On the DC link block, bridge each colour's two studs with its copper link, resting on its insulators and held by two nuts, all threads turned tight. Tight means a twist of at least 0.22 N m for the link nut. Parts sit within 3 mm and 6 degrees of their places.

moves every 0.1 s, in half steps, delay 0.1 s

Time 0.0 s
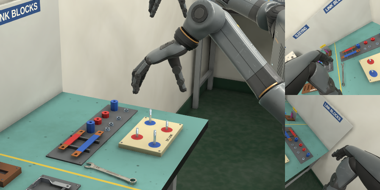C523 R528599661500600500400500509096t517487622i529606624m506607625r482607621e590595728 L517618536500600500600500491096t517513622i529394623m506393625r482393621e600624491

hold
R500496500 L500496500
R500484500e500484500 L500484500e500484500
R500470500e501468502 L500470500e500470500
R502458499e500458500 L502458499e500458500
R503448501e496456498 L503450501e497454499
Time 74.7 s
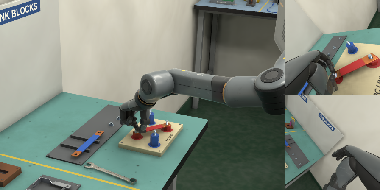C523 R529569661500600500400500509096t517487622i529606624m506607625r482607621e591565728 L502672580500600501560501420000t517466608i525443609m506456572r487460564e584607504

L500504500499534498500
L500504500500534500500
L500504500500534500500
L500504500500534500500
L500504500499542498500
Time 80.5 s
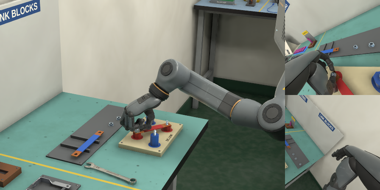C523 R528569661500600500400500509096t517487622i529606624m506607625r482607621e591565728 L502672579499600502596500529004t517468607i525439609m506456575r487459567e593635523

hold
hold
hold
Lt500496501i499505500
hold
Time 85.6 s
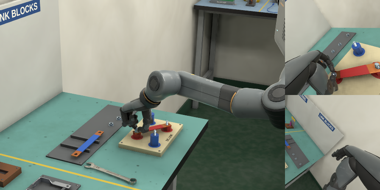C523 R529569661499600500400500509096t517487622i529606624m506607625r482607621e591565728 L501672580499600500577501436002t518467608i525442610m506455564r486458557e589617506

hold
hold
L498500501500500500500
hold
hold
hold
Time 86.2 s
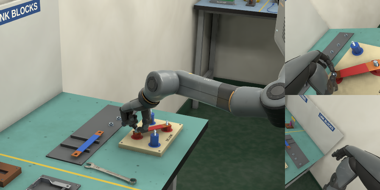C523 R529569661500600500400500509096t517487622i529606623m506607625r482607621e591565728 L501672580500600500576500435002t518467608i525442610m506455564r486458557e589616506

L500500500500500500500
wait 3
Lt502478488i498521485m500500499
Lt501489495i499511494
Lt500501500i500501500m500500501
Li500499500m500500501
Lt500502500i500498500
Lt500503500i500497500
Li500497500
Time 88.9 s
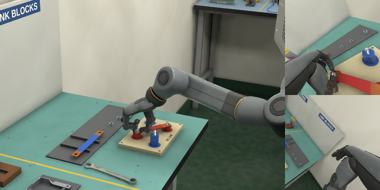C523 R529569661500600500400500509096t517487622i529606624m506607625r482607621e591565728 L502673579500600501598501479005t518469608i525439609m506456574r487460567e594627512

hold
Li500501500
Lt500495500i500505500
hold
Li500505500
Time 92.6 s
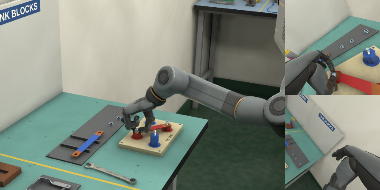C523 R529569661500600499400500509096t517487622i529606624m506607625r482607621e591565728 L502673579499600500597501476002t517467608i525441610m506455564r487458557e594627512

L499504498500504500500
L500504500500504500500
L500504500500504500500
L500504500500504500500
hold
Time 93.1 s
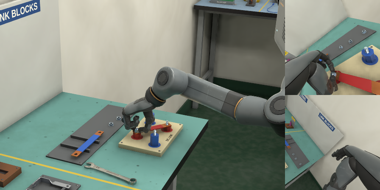C523 R529569661500600500400500509096t517487622i529606624m506607625r482607621e591565728 L502673579499600501596501472002t518467608i525442610m506455564r487458557e594626511

hold
L500504500499516498500
L500504500499530498500
L500504500500536500500
L500504500500536500500
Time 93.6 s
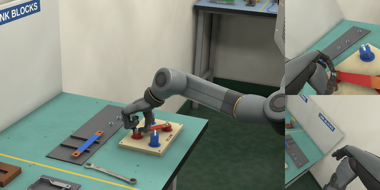C523 R529569661500600500400500509096t517487622i529606624m506607625r482607621e591565728 L502673579500600500591500458002t518467608i525441610m506455564r487458557e592622509

L500504500500524500500
hold
hold
L500500500500500500500
hold
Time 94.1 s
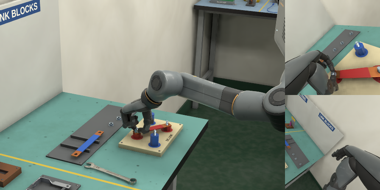C523 R529569661500600500400500509096t517487622i529606623m506607625r482607621e591565728 L501673579499600500585501447002t519467608i525441610m506455564r487458557e591620507

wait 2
Lt502480489i499519486r500499500
Lt500491496i499509495
Lt500501500i500499500r500501500
Lr500501500
Lt500502500i500498500
Lt500503500i500497500
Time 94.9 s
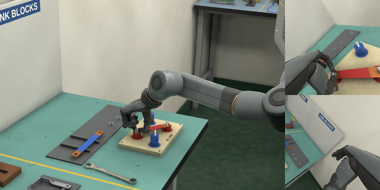C523 R529569661500600500400500509096t517487622i529606624m506607625r482607621e591565728 L501673579499600500585501447004t519468608i525440610m506455564r487458557e591620507

Lt500504500i500496500
Lt500503500m500500501
Lt499501500m500501503r500500502
Lt499499499i500500499m500501505r500501504
Lm500501507r500501505
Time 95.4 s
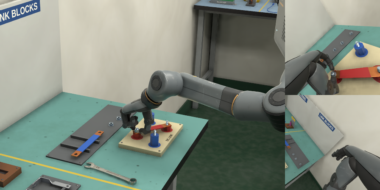C523 R528569661500600500400500509096t517487622i529606624m506607625r482607621e591565728 L501673579499600500585501447009t518472608i525436610m506456565r487458558e591620507

L500500500500492500500i500501499m500500506r500501506
L500502500502482499500m500500505r500501505
L503500501502476499500m500500504r500500504
L503498501500474500500
L502498499500472500500
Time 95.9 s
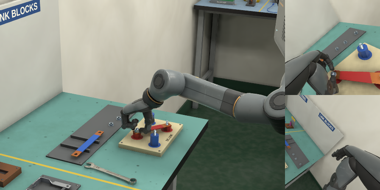C523 R528569661500600500400500509096t517487622i529606624m506607625r482607621e591565728 L502673579500600501591501459007t518471607i525437609m506456574r487460565e592622509

L500496500500474500500r500500501
L500486500498482501500
L499476503
L485470517500486500500
L470470535500474500500
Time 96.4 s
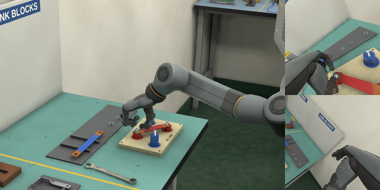C523 R528569661500600500400500509096t517487622i529606624m506607625r482607621e591565728 L501669580499600500597501475007t518470607i525437609m506456575r487460567e593626511

L454480555500466500500
L441492568500464500500
L438500575498464501500e434506597
L440506574498462501500e438498601
L450520560499462503500e455498593
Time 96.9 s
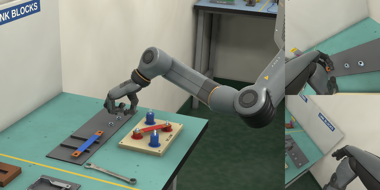C523 R528569661500600500400500509096t517487622i529606624m506607625r482607621e591565728 L487666596499600500600501508007t518470607i525437609m506456575r487460567e579630531

L466536543499464503500
L482540523499464503500
L494534509499464503500
L500520500501476502500
hold
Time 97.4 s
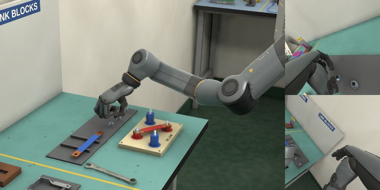C523 R528569661500600500400500509096t517487622i529606624m506607625r482607621e591565728 L480674604498600500591502540007t518470607i525437609m506456575r487460567e572630551

L501502497500498500500
hold
hold
L500510500
L500522500
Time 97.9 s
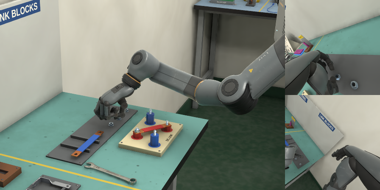C523 R528569661500600500400500509096t517487622i529606624m506607625r482607621e591565728 L480675604498600500591502542007t518470607i525437609m506456575r487460567e572630552

L500528500
L500524500
L500516500
hold
hold
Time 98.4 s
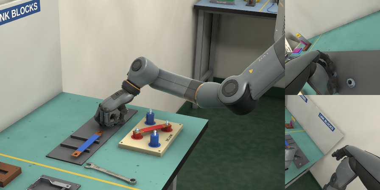C523 R528569661500600500400500509096t517487622i529606623m506607625r482607621e591565728 L480680604498600500591502542007t518470607i525437609m506456575r487460567e572631553

Lt500499500i500502500
Lt499496500i499505500
hold
Lt500496500i500505500
Lt500502500i500501500
Lt501499499i500503498m500500499r500500499
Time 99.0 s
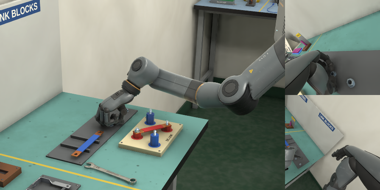C523 R529569661500600500400500509096t517487622i529606624m506607625r482607621e591565728 L480680604498600500591502542003t517468608i525441610m506456575r487460567e572631553

Lt501496498i500505497m500500497r500500497
Lt501494497i500506496
Lm500500497r500500497
Lt501492497i500507496m500500497r500500497
Lm500500497
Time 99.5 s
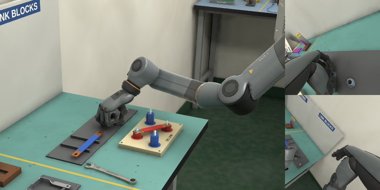C523 R528569661500600500400500509096t517487622i529606624m506607625r482607621e591565728 L480680604498600500591502542003t517469607i525442609m506456571r487459563e573631553

L500490500500498500500m500500497r500500497
L500478500500496500500m500500497r500500497
L500460500500496500500
L504446500500496500500m500500497r500499497
L525438494500496500500e499496479
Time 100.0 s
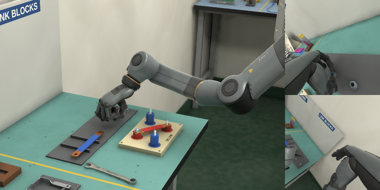C523 R528569661500600500400500509096t517487622i529606624m506607625r482607621e591565728 L480674604498600500590502545003t517468607i525442609m506456567r487459559e572631553

L549442488499496498500
L573462480499496498500m500499498r500499499
L587486476499496498500
L593498474499496498500
L594502476501496497500e554528458
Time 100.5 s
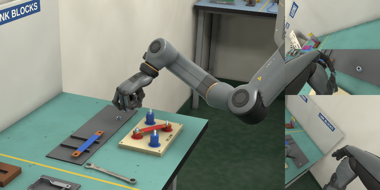C523 R529569661500600499400500509096t517487622i529606624m506607625r482607621e591565728 L500664598498600500588502548003t517468607i525442609m506455564r486458557e581636542

L595502475501496497500e556524457
L594502476499496498500e556522462
L583504478499496498500e552518470
L571506481499494498500e546514475
L549510488
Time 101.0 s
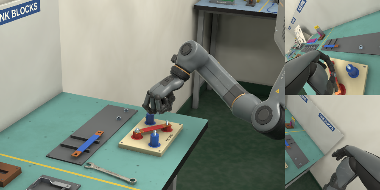C523 R529569661500600500400500509096t517487622i529606624m506607625r482607621e591565728 L521664593498600501586501551003t517468607i525442609m506455564r486458557e593641534

L527514494501496497500
L512510497
hold
hold
hold
L500510500500496500500
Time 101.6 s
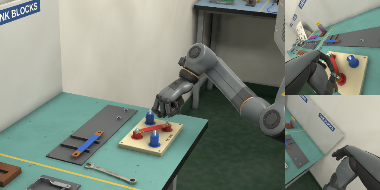C523 R528569661500600500400500509096t517487622i529606624m506607625r482607621e591565728 L526666592499600501584500554003t517468607i525442609m506455564r486458557e598642532

L500520500500494500500
L500518500500490500500
L501512502500486500500
L501506502500484500500
L502504499498482501500
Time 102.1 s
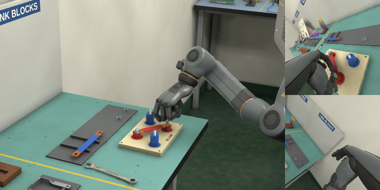C523 R528569661500600500400500509096t517487622i529606624m506607625r482607621e591565728 L526670592499600501579500561003t517468607i525442609m506455564r486458557e599644536

L502504499498480501500
L500506500500480500500
L500508500500482500500
L500510500500488500500
L501506502500494500500
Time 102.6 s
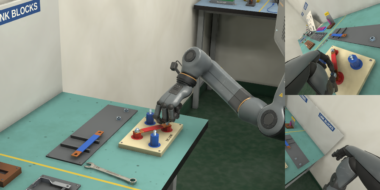C523 R528569661500600500400500509096t517487622i529606623m506607625r482607621e591565728 L527672592499600500568501574003t517468607i525442609m506455564r486458557e599645541

hold
hold
L500502500500522500500e498492471
L499502498500546500500
L497502499500562500500
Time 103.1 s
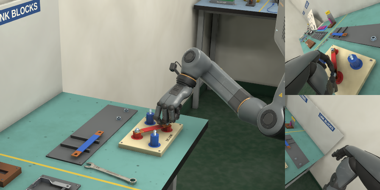C523 R529569661500600499400500509096t517487622i529606624m506607625r482607621e591565728 L527672592499600500571501571003t517468607i525442609m506455564r486458557e599645539

L497502499500570500500
L497500499502574499500
L498500501502574499500e503454422
L498500501500574500500
L498500501500568500500
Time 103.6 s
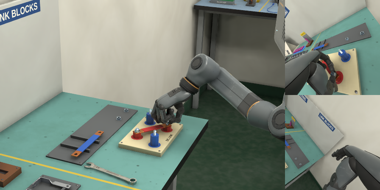C523 R528569661500600499400500509096t517487622i529606624m506607625r482607621e591565728 L526672592499600500599501514003t517468607i525442609m506455564r486458557e601636519

L500500500502544499500
hold
hold
hold
L501498502500494500500t501497499i500504499
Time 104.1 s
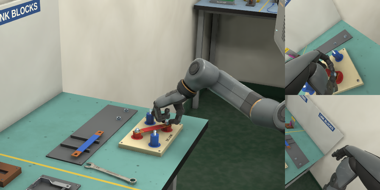C523 R528569661500600500400500509096t517487622i529606624m506607625r482607621e591565728 L525672592500600501598501481003t517468607i525442609m506455564r486458557e601629511

L503498501500486500500t500500499i500501500
L503496501500474500500t500501500i500499500
L501496502500458500500t500502500i500498499
L501498502500432500500i500499499e495542563
L503498498498414501500
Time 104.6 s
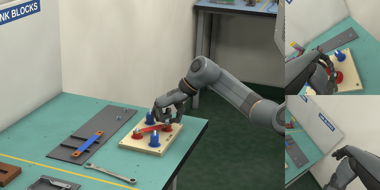C523 R528569661500600500400500509096t517487622i529606624m506607625r482607621e591565728 L526671592500600501600500501004t517469607i525441609m506455564r486458557e601634516

L514500484498440501500t500499500i500499500m500501504r500501504
L524506478t500499500m500500506r500501505
L517506501i500499500m500500506r500501505
L503504534m500500505r500501504
L486504549499500498500m500501503
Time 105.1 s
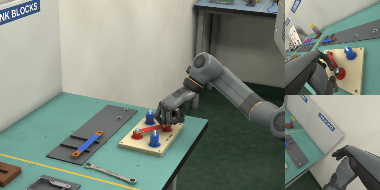C523 R529569661500600500400500509096t517487622i529606624m506607625r482607621e591565728 L529672590498600501591501541006t517469607i525437609m506455569r487459561e603640525

L476504544i500504500
R499502510 L476504511e480494506
L481500474m500500501r500500502
R502498492 L501498450m500500502
L518498446r500500502
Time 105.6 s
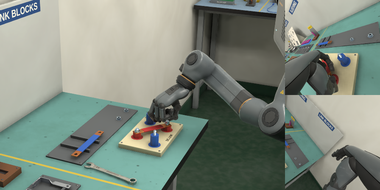C523 R528570662500600499400500509096t517487622i529606624m506607625r482607621e591565728 L524672595499600500591501541005t518469607i525439609m506456572r487460564e598641530

L526502460m500500502
R498498497 L526502493t497497500r500500501
R497500499 L515500528t499499500
R500502504 L500500552
L483500551
